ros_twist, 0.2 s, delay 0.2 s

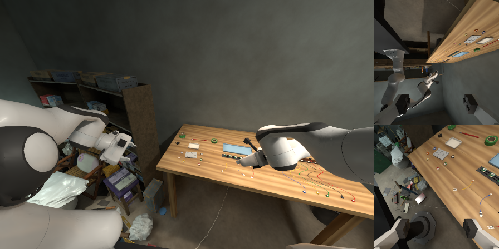R 486 -248 235, 38 63 -68, 67 -69 -26, 80. L 434 379 277, 14 -84 -53, 99 13 6, 80. Camera -73 10 743, 88 9 -47, 11 -99 0

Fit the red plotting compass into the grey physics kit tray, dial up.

right_twist: {linear: {x: 0.000, y: -0.001, z: 0.000}, angular: {x: 0.00, y: 0.00, z: 0.00}}
right_gripper: {position: 0.080}
left_twist: {linear: {x: 0.035, y: -0.065, z: -0.029}, angular: {x: 0.14, y: -0.07, z: -0.18}}
left_gripper: {position: 0.040}
